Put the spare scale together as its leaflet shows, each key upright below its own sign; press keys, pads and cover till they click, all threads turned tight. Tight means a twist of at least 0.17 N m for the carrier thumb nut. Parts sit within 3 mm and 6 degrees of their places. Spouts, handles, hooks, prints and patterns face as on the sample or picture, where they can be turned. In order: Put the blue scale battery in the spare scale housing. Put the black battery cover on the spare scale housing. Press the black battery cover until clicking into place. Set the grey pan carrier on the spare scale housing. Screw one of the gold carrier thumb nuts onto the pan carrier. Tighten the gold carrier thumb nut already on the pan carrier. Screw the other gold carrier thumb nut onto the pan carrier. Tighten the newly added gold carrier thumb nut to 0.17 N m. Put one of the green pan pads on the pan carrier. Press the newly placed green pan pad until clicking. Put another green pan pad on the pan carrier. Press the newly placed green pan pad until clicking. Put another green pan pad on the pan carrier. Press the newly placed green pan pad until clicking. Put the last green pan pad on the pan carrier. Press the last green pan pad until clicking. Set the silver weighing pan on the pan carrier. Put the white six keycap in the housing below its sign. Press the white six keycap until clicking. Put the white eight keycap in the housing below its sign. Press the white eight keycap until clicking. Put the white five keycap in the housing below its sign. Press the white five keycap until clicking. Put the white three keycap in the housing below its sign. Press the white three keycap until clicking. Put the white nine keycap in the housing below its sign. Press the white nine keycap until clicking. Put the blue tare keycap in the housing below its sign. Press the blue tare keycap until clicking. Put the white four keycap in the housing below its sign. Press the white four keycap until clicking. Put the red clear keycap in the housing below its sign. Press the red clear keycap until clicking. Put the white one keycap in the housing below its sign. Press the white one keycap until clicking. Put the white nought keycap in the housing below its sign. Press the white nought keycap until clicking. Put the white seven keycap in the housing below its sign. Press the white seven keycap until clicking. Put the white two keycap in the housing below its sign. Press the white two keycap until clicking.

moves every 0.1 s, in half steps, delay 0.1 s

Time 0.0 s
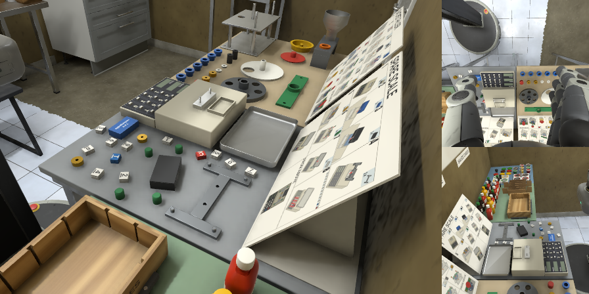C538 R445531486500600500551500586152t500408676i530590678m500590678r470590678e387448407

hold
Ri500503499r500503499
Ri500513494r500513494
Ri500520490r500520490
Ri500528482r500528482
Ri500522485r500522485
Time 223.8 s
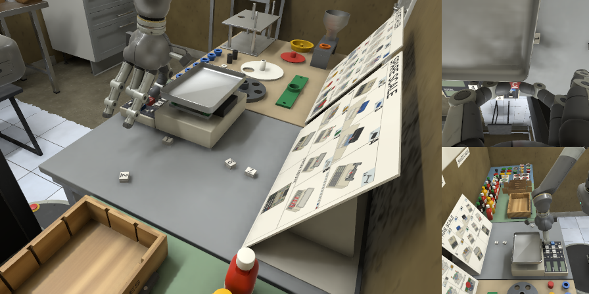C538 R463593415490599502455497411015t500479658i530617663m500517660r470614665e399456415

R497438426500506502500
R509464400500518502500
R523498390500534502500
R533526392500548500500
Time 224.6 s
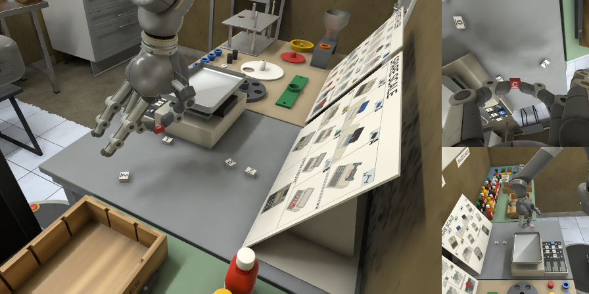C538 R480595379491599508414496450014t500479658i530617663m500517660r470614665e415464405

R591556512498538498500
R576560529500520498500
R551550535500508498500
R527538531
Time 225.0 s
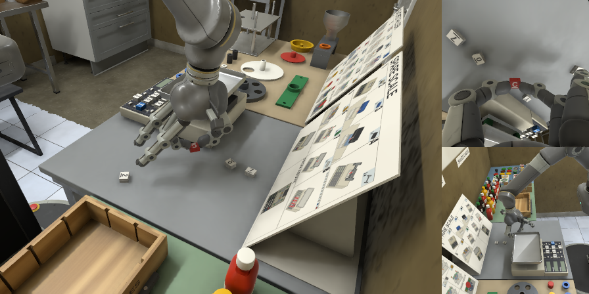C538 R496607383492599509406495468014t500479658i530617663m500517660r470614665e428479408

R511526520
R503518509
R500514502
R500512500
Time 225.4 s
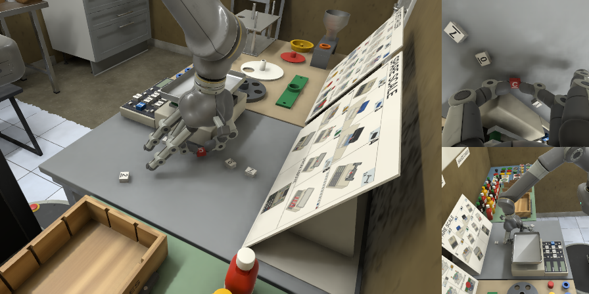C538 R497612386493599509406496467014t500479658i530617663m500517660r470614665e430482409

R500510500
R500510500t500501500i500501500r500499501
Rm500499500r500500501
Rt500499500i500499500m500501500r500500499
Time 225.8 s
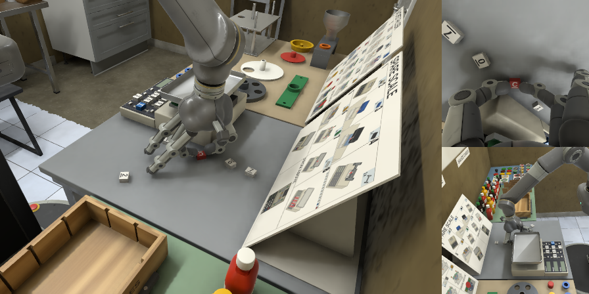C538 R497614386493599509406496467015t500479658i530617664m500517660r470614666e431483409

Rt500498500i500499501m500503500r500500499
Rt500496500i500501500m500504500r500500499
Rt500494500i500503498m500507500r500505497
Rt500496500i500505496r500507496
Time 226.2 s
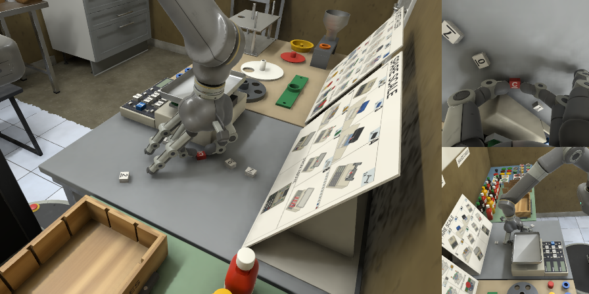C538 R497614386493599509406496467021t500476658i530618663m500521660r470615664e431483409

Ri500505496r500508494
Rt500499500i500505495r500506495
Ri500504496
Ri500504496r500505496
hold
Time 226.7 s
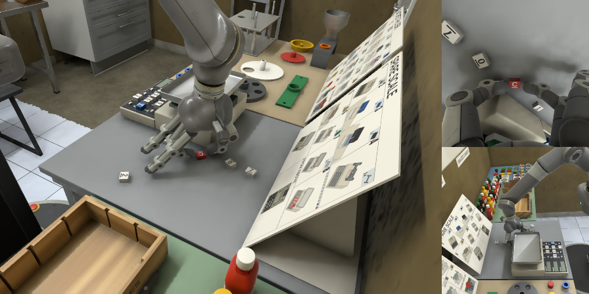C538 R497614386493599509406496467028t500473658i530620661m500524660r470621661e431483409

hold
R500492500
R500486500
R498480500
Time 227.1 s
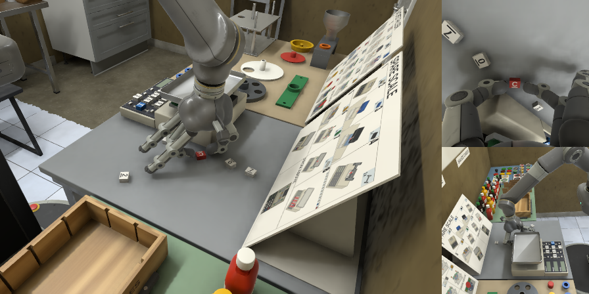C538 R498612386493599509406496467028t500473658i530621661m500524660r470625657e430482409

R498476500t500501500i500504496m500499500
R500478500t500502499i500502498m500497498r500497502
R502486500t500501500i500504496m500499500r500499500
R500494500t500502500i500503497m500497499r500498502
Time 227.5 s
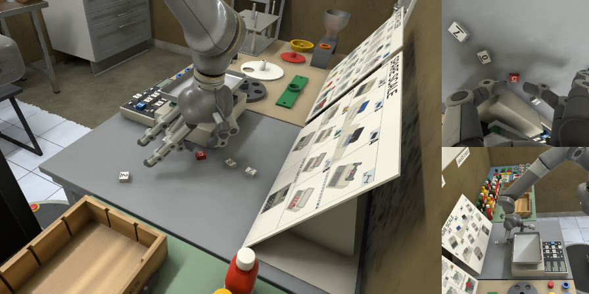C538 R497608386493599509406496467026t500474658i530620661m500523660r470623658e429480409

Rt500501500i500501499r500496504
Ri500500499
Ri500503497m500501500r500502498
Ri500503497m500501501
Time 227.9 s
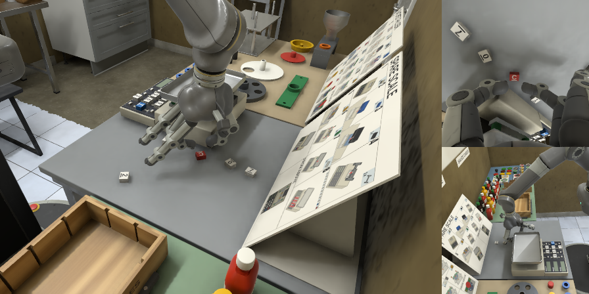C538 R497608386493599509406496467023t500475658i530617664m500521659r470620661e429480409

R500508498i500505496
R500516498500498500500r500502498
R500520498
R500520500i500505496
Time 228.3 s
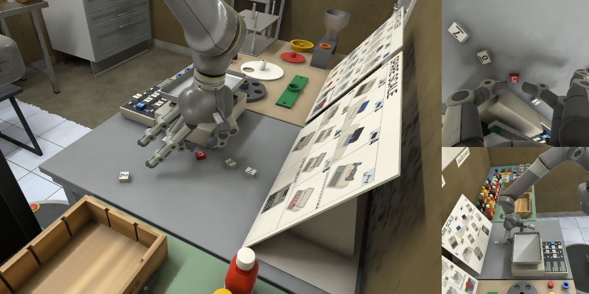C538 R497610386493599509406496466024t500475658i530619662m500522660r470625657e430481409

R498518500i500505496
R498514500t500504500i500504496m500496500
R500508500t500505500m500495500
R500504500i500502498m500495500
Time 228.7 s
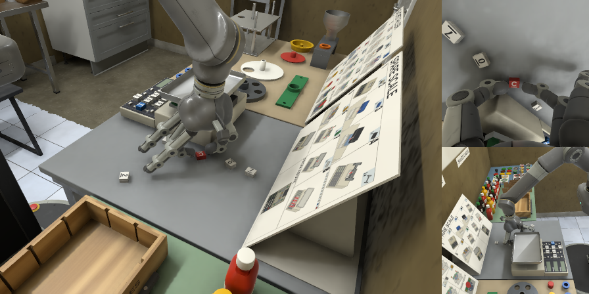C538 R497614386493599509406496466021t500477658i530622659m500521660r470625657e431483409

Rt500504500m500495500
Rt500499500m500495500
Rt500499499i500503498m500497498r500498502
Ri500500499r500494505
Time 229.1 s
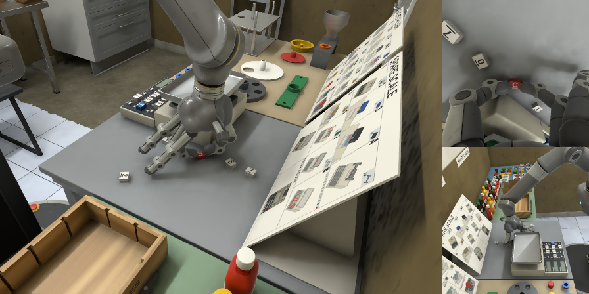C538 R497614386493599509406496466015t500479658i530621660m500517661r470624657e431483409

Rt500503499i500498501m500497498r500493506
Ri500495504m500498500r500493506
R500496500t500503500i500495504r500494504
R500482500i500495504r500496503
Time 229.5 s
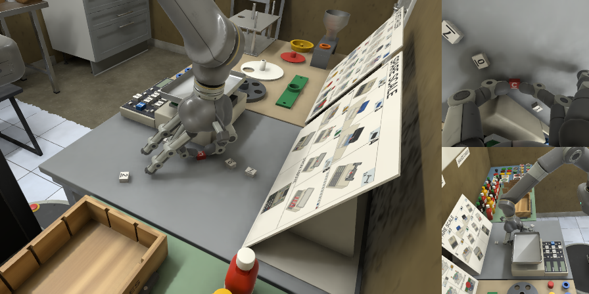C538 R497614386493599509406496466015t500479658i530619661m500517660r470618663e431483409

R500464500i500495504m500497499
R500434500498494500500r500499501
R500410502498488500500
R495392505498480500500
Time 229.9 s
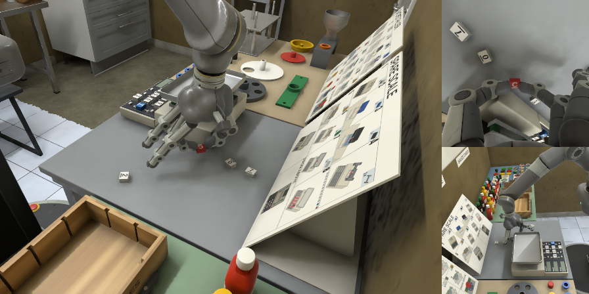C538 R497603386493599508407496464014t500479658i530614666m500517661r470614665e425476409

R486390512498472500500
R463408536498468500500
R439434560498466500500
R422466576498466500500
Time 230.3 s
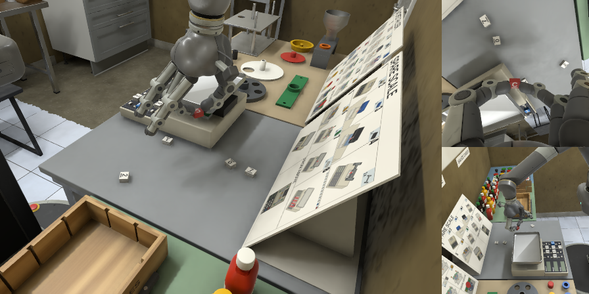C538 R491581391493600505417497445014t500479658i530613666m500517661r470614666e411462410

R413488582498466502500
R412500584498466502500
R414506585500468500500
R420528577500468500500
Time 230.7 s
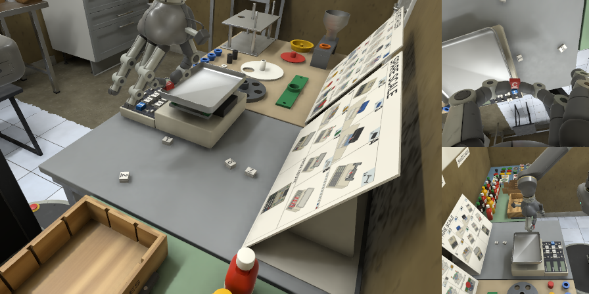C538 R473579409493600502434497425014t500479658i530613666m500517661r470614666e394453413

R430554565498468500500
R456576541498474500500
R480586519500480500500
R495572503500488500500
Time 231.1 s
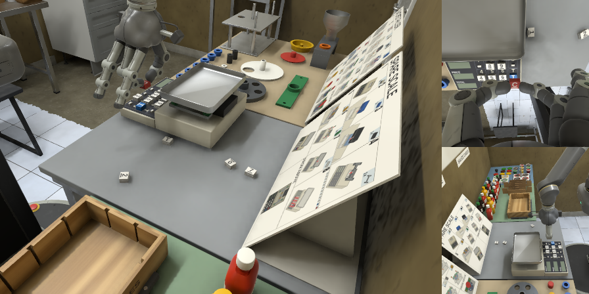C538 R460592421494600499452496413014t500479658i530613666m500517661r470614666e395455417

R498548500
R498522500
hold
hold
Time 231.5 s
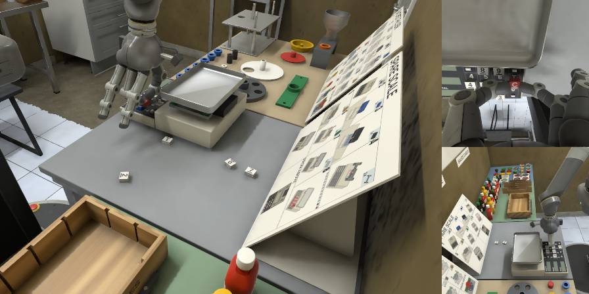C538 R459601421494600499455496411014t500479658i530613666m500517661r470614666e399457419

hold
R509502495500498500500
R517502493
R522502492
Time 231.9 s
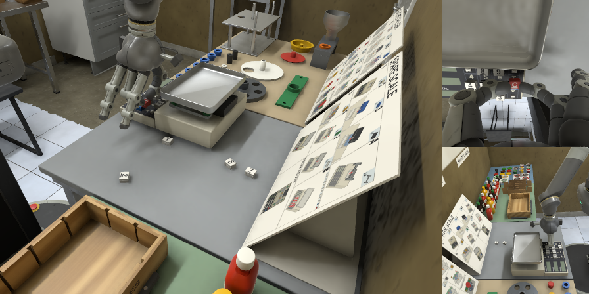C538 R461601420494600499455496411014t500479658i530613666m500517661r470614666e400458419

R520504491502498500500
R511506494
R505508497500500500500
R500508502
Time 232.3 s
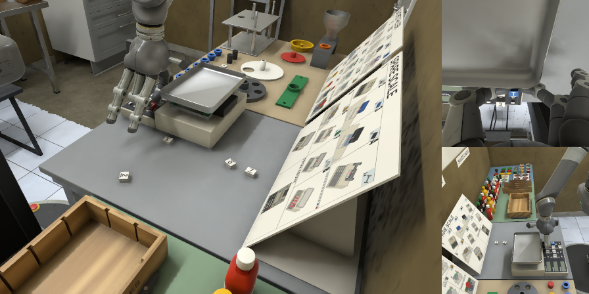C538 R464602419494600499456497410014t500479658i530613666m500517661r470614666e403460419

R498508502t500501499m500498499
R500506500m500499500
R500504500t500499500m500501500
R500502500t500497500m500502500
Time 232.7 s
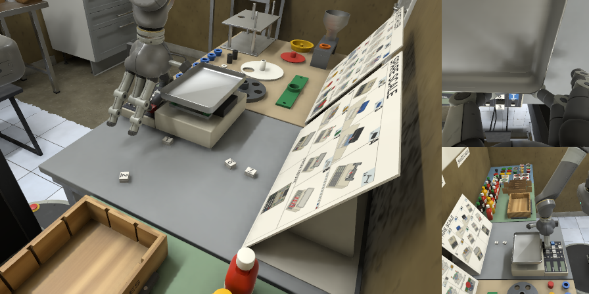C538 R464604419494600499456497410014t500479658i530613666m500517661r470614666e404460419

Rt500496500m500503500
Rt500498500i500504497m500504500r500504497
Ri500508494r500507494
R500498500t500501500i500509493m500501499r500509493
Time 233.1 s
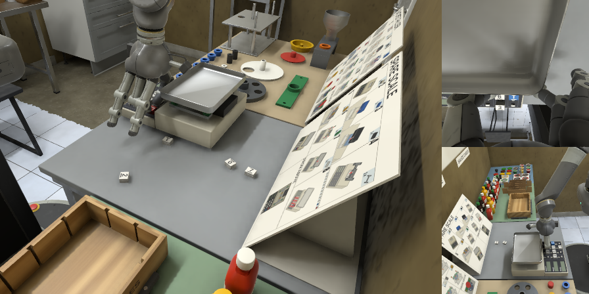C538 R464604419494600499456497410020t500476658i530615665m500520661r470615665e404460419

R498492500498500498500i500507494r500507494
R498486498496500497500i500504496r500505496
R494486489495500495500i500503497
R489492480495500495500
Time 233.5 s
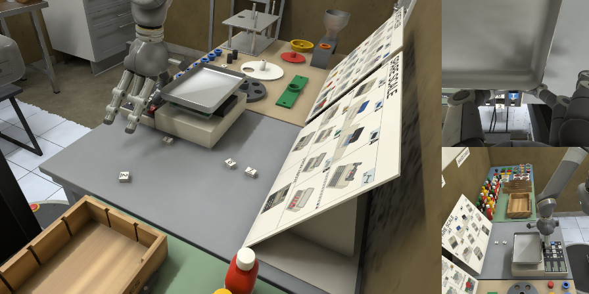C538 R464602419495600498456496410020t500477658i530623658m500520660r470624658e401459420

R487500480
R491506484498500498500
R497512491
R499516496
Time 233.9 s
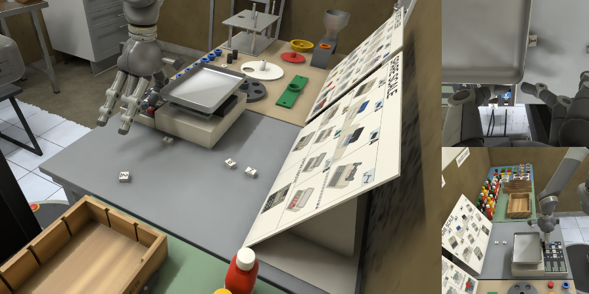C538 R462602415498600496456495410020t500477658i530624657m500520660r470624657e400458419

R498520498
R500520500
R498522498
R498524498t500498503
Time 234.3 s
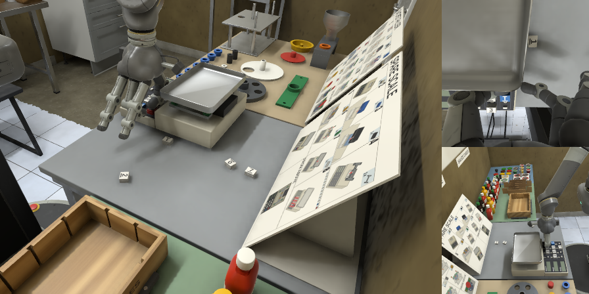C538 R462605415499600496456496410018t500479655i530624657m500520660r470624657e402459419

R497522495t500497505
R495520493497500504500t500496506
R495520493t500495507
Rt500494508
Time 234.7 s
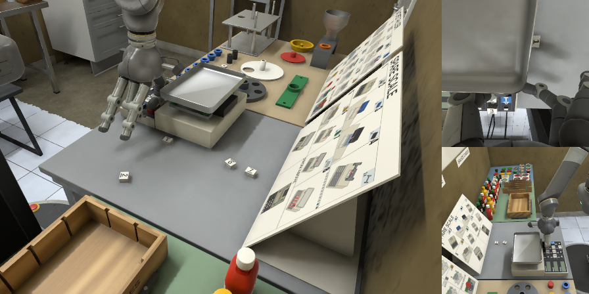C538 R462605415499600497456497410017t500480653i530624657m500520660r470624657e402459419

R495516493t500491509m500502500
R498492498t500490510
R500462500t500490510
R503428505t500491507
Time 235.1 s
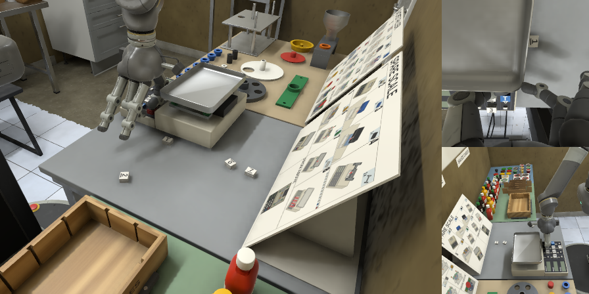C538 R462603415498600496456496410024t500475660i530624657m500522660r470624657e399457418

R502404498t500500498
R508404475t500504495
R518420454500506502500
R522456445501534504500t500503497
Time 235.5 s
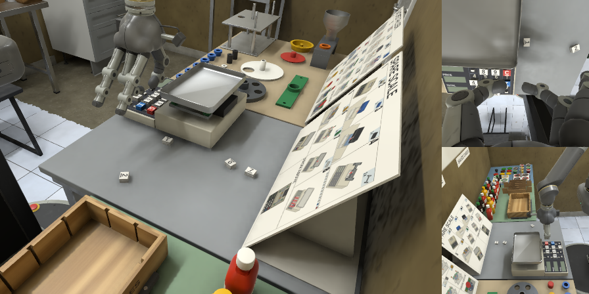C538 R464584412498600496455495411026t500473660i530624657m500522660r470624657e389451412

R522490445505566507500
R521512449507588509500
R522520453509596508500
R519526459509598506500
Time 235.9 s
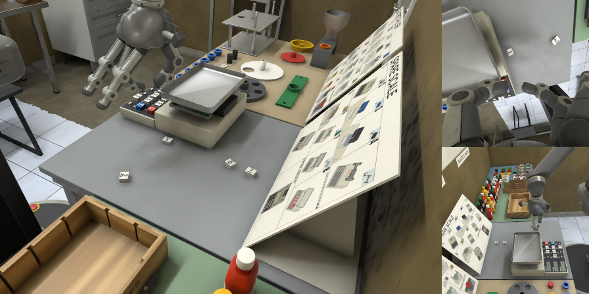C538 R468582401492600502416495445024t500475658i530624657m500522660r470624657e397454412

R516532466511598504500e541526509
R516542476510586502500
R517554487508570499500
R518570501504542499500
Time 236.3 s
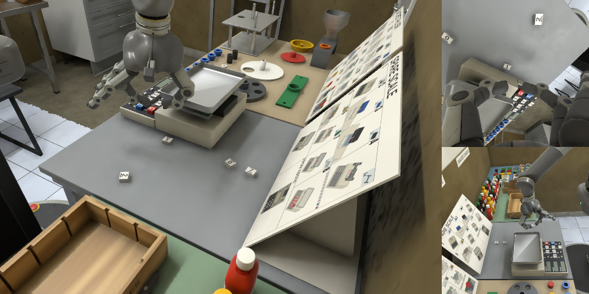C538 R472590395495599515401493512024t500475658i530624657m500522660r470624657e406460414

R516582515
R513570520
R507546516
R503522509
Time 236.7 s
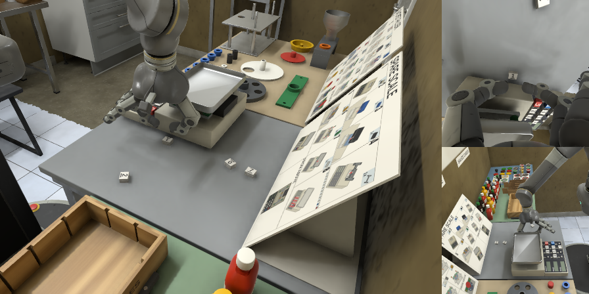C538 R476606397497599517403493524024t500475658i530624657m500522660r470624657e415468417

hold
hold
hold
R500508502
